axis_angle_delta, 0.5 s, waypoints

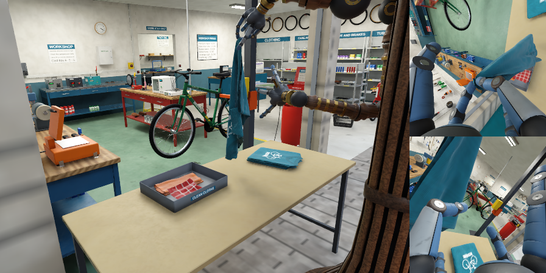R 625 -38 560, 95 -31 2, -30 -93 -21, 70, tips 0 -45 179, 144 0 159, 0 44 179, -146 0 157. L 747 44 862, 71 6 -71, -49 -69 -54, 0, tips 0 7 178, 115 0 177, 4 -13 179, -115 0 177. Base. Camera -354 1295 789, 72 -63 -29, -66 -75 -3

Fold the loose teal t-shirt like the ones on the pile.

right position: -1.3 -2.8 -1.5; rotation: -0.03 0.46 -0.89 12.1; gripper: 7.0; thumb: 0.0 0.0 0.0; index: 0.3 0.0 -0.2; middle: 0.0 0.0 0.0; ring: 0.0 0.0 0.0
left position: 0.0 0.0 0.1; rotation: 0.36 -0.30 -0.88 0.8; thumb: 0.0 -2.8 -2.1; index: 0.0 0.0 0.0; middle: -0.4 4.2 -3.4; ring: 0.0 0.0 0.0
base: 0.0 0.1 0.0
